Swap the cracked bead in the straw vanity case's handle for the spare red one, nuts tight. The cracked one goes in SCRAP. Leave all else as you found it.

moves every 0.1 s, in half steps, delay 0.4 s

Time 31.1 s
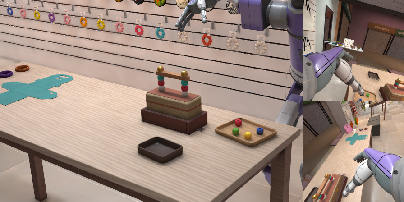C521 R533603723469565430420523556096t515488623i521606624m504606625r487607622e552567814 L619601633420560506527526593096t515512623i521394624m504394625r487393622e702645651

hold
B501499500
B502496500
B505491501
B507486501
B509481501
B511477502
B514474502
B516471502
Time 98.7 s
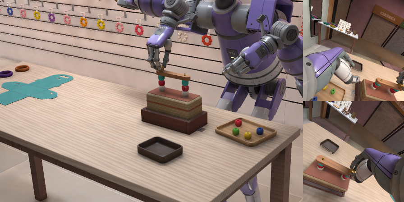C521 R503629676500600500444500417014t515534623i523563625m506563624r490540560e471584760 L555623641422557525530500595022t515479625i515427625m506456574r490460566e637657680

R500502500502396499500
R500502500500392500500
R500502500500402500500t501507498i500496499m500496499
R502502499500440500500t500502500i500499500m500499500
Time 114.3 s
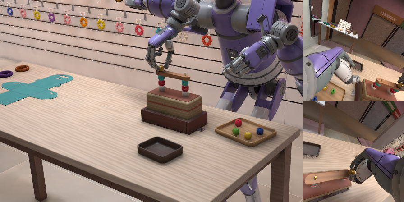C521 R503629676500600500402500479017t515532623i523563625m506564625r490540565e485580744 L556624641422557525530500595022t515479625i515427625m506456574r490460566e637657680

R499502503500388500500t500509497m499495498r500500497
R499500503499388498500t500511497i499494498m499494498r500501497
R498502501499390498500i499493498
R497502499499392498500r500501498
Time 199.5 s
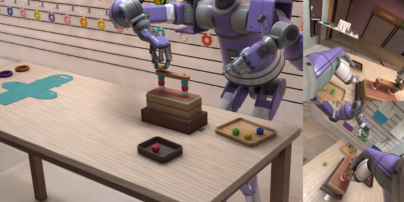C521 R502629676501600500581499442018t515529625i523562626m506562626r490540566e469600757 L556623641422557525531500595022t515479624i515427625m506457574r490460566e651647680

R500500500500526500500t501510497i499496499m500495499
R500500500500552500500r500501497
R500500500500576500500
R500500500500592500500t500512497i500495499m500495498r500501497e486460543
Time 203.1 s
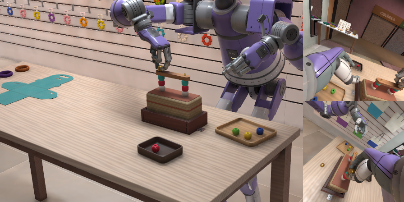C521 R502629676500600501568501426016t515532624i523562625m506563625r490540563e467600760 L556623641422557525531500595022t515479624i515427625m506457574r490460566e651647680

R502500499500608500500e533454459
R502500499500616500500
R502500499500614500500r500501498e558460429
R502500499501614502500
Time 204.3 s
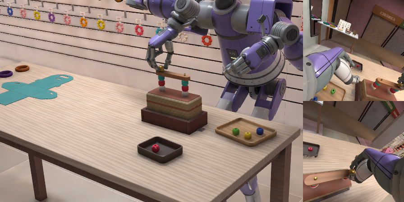C521 R503629676500600500402500478018t515531624i524563625m507564625r490542556e485579744 L556623641422557525531500595022t515479624i515427625m506457574r490460566e651647680

R499498503501390497500t500497500r500500502e442538571
R498500501499388498500t500498500r500499505
R497500499499388498500i500501500r500499506
R496500500499394498500t500499500r500499506
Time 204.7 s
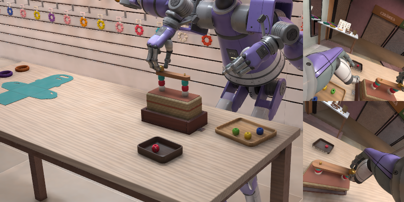C521 R503629676500600500424500435023t515529624i524566625m507567625r490541557e477580753 L556623641422557525531500595022t515479624i515427625m506457574r490460566e651647680

R497500499499398498500e491546500
R497502499499398498500t500504500i500496500m500496500r500500503
R499502498500394500500t500510500i500490500m500490500
R499502498500410500500t500503500i499500500m500499500e523522451
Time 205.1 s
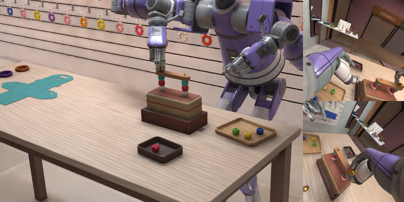C521 R503629676499600501505501400028t515526624i524568625m507569625r490540562e466592766 L556623641422557525531500595022t515479624i515427625m506457574r490460566e651647680

R502502499499448498500t501507498i499499499m500498499r500500498
R500500500500482500500t501512496i499497498m499496497r500500497
Rt501513496i500495499
Rt501512496i500495499m500494498r500500497
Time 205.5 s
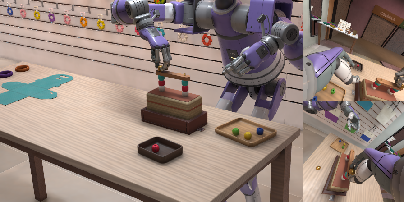C521 R502629676500600500572500431018t515531624i524563625m507563625r490540566e468600758 L556623641422557525530500595022t515479624i515427625m506457574r490460566e651646680

Rt500507498i500498500m500496499r500500497
Rt500509498i500497500
R502500499498512501500t500508498i500498500r500501497
R502500499500536500500m500497499
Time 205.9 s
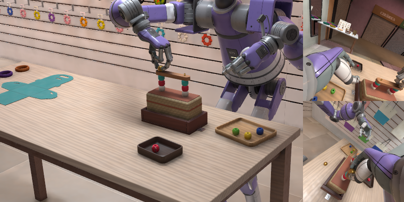C521 R502629676500600500582500442016t516533623i523563624m506563624r490540563e469600757 L556623641422557525531500595022t515479624i515427625m506457574r490460566e651646680

R500500500500564500500t501510497i499498499m500497499r500501497
R500502500500586500500t501509497
R502500499500598500500t501511497i499497499m500496499r500501498e492450538
R502500499500604500500t501512497i499495499m500495498
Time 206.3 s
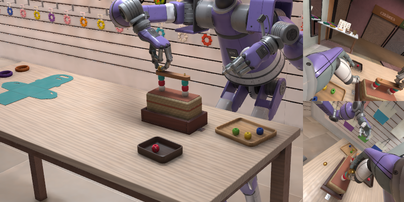C521 R502629676500600500580500440016t516532624i524562625m506563624r490541560e469600758 L556623641422557525531500595022t515479624i515427625m506457574r490460566e651646680

R502500499500604500500r500501499
R502500499500608500500t501513496i499494498m500493497
R502502499500612500500i499493498m500492498
R502502499500614500500e551458437
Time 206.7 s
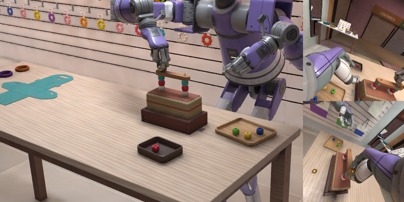C521 R502629676499600501525501403016t516533623i523563625m506563625r490542557e466590766 L556623641422557525531500595022t515479624i515427625m506457574r490460566e651647680

R501502497500614500500
R502502499500610500500e567474424
R502502499501602502500t500510497i500495499m500495498
R502502499501570502500t500503499i500498499m500498499
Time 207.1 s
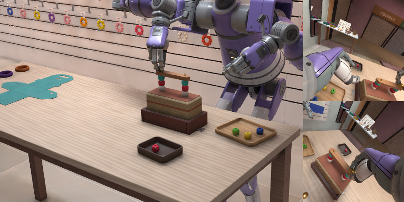C521 R503629676500600501458501409015t516533624i523563625m506563625r490543556e470583761 L556623641422557525531500595022t515479624i515427625m506457574r490460566e651647680

R500502500500526500500t500499500i500501500m500501500
R501502502500480500500i499502500m500501500
R501500502500446500500t501499500i499502500m500502500e467498537
R498500501502418499500t500498500i500502500m500502500
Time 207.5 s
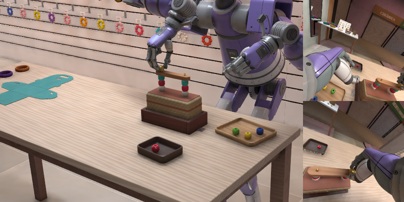C521 R503629676500600500403500474015t516533624i524562625m507563625r490543556e486578744 L556623641422557525530500595022t515479624i515427625m506457574r490460566e651646680

R498500501501398497500t500496500i500504500m500504500
R499498503499388498500i500503500e435530577
R498498501499386498500t500497500r500499503
R500498500499390498500t499497500i501500500r500499505
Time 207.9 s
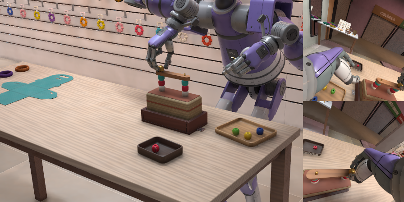C521 R503629676499600500411500455020t516531624i523565625m507566625r490543556e480578750 L556623641422557525531500595022t515479624i515427625m506457574r490460566e651647680

R497498499499394498500r500499505e468546538
R497498499499396498500i501501501r500499506
R497500499499396498500t500499501m500499500r500499506
R497502499499396498500t500505501i500495500m500493500
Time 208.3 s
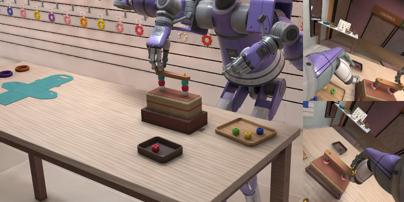C521 R503629676499600501471501404027t516527624i523568625m507569626r490542558e468586764 L556623641422557525531500595022t515479624i515427625m506457574r490460566e651647680

R499502498499396498500t500510501i500493500m500489500
R499502498497416499500t500506500i500493500m500494500
R500502500498456501500t500506499i500494499m500500499
R501502502501502502500t500507498i499498499m500497498r500500499
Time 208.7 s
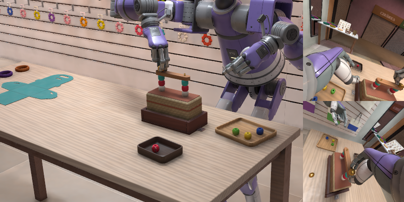C521 R502629676499600501545501411029t515525624i524569626m507568626r490541565e466596763 L556623641422557525531500595022t515479624i515427625m506457574r490460566e651647680

R501500502501540502500t500512496i499496498m499493497r500500497
R500500500500570500500t501512496
R500500500500590500500t502512496i499495498r500500497e484460548
R501498502500600500500t502514495i499494498m500492497r500500497
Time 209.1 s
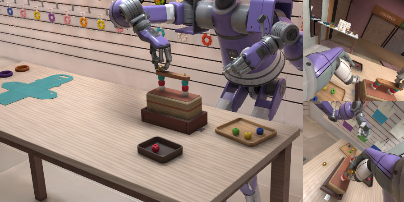C521 R502629676500600499581500442017t515530625i524562626m507563626r490541566e469600757 L556624641422557525531500595022t515479624i515427625m506457574r490460566e651647680

R503498501500604500500t502516495
R504500498499602498500i499493498r500500497
R504500498498606501500m500491497
R504498498500610500500t501515495r500501497
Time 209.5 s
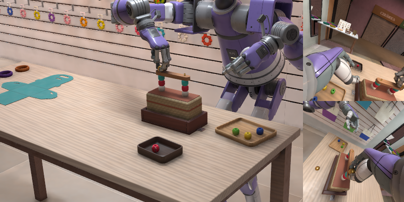C521 R502629676499600501548501412015t515532624i524561625m506562625r490541563e466596764 L556623641422557525531500595022t515479624i515427625m506457574r490460566e651647680

R504498498500614500500e554456433
R502500499500614500500
R502498499501614502500r500501498e572474420
R502498499501598502500t501510497i499496499m500494498r500501499
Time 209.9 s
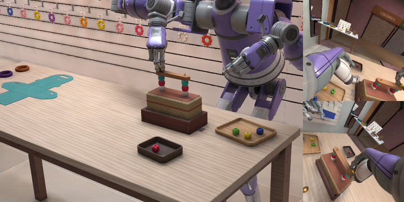C521 R503629676500600500464500407014t515533624i524561625m506562625r490541559e471584760 L556623641422557525531500595022t515479624i515427625m506457574r490460566e651647680

R502498499501562502500t500502500i500499500m500499500r500500501
R503500501502518499500t500499500i500501500m500501500
R503500501502474499500t500499500i500501500m500501500
R501500502502440499500t500498500i500502500m500502500e464498540
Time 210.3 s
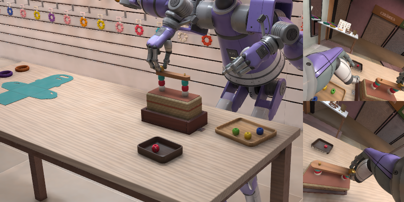C521 R503629676500600500407500462014t515532624i524561625m506562626r490542557e484578746 L556623641422557525530500595022t515479624i515427625m506457574r490460566e651647680

R500500500500412500500t500498500i500502500m500502500
R500498500500396500500t500495500i500506500m500506499r500499502
R498498501500390500500i499504500r500499505e440530572
R496498502499388498500i499503500m500503500r500499505
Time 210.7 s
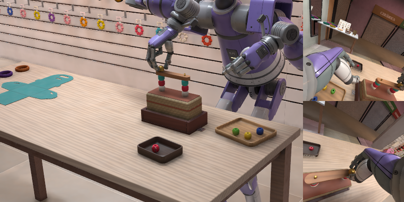C521 R503629676500600500406500465018t515531624i525563625m506564626r490542558e482579748 L556623641422557525531500595022t515479624i515427625m506457574r490460566e651647680

R499500503501394497500t501498500r500499505
R498500501499394498500m500499500
R497500499499398498500e484544512
R496502497500400500500t500502500i500498500m500497500r500500501
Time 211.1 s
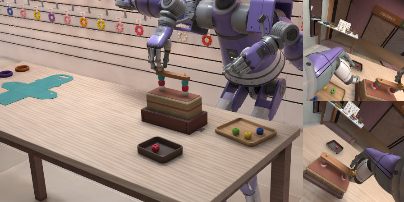C521 R503629676499600500456500410028t514526624i524568625m506570625r490541562e470584762 L556623641422557525531500595022t515479624i515427625m506457574r490460566e651646680

R497502499500396500500t500508500i500492500m500492500
R499502498500396500500t500503500i500496500m500498500
R499502498499424498500t500506499i500497499m500497499r500500499
R500502500499462498500t501510497i499496498m500495497r500500497
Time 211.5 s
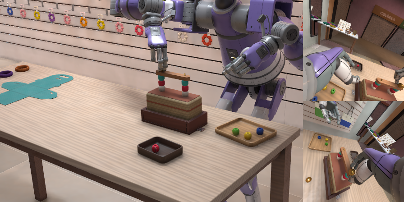C521 R502629676499600500531500405029t515525624i524569625m506569625r490540565e466594765 L556623641422557525531500595022t515479624i515427625m506457574r490460566e651647680

Rt501515495i499494498m500493497
Rr500500497
R502500499i499494498r500500497
Rm499494498
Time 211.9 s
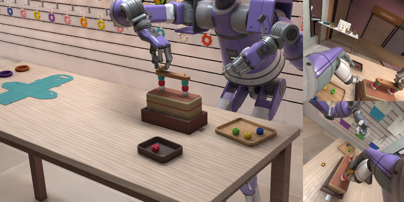C521 R502629676500600500579500439020t515529624i524564625m506565625r490540566e468600758 L556623641422557525530500595022t515479624i515427625m506457574r490460566e651647680

R502500499501502502500r500501497
R500500500501522502500r500501497
R500500500500548500500
R500500500500574500500m500496499r500501498
